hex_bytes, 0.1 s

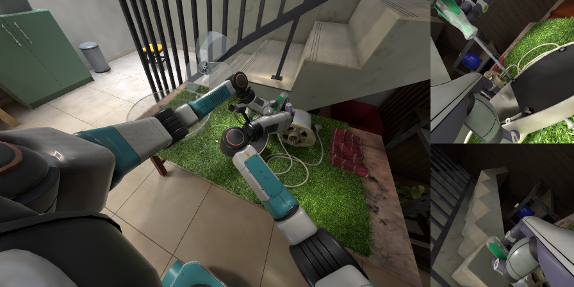R 216 274 400, 37 -4 93, 92 -13 -37, 10, tips 14 33 121, 20 60 122, 4 56 121, -13 57 119, -27 56 107. L 211 450 486, 24 97 8, -89 18 42, 71, tips 15 -6 122, 20 -96 121, 4 -88 123, -13 -87 119, -28 -88 105. Camera 544, 0 77 64, 100 0 0

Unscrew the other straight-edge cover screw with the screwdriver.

7F17FD804800800800FF880080080080080080080080080080080080080080080080080080080080080066D800800800800800800800800800800800800800800800
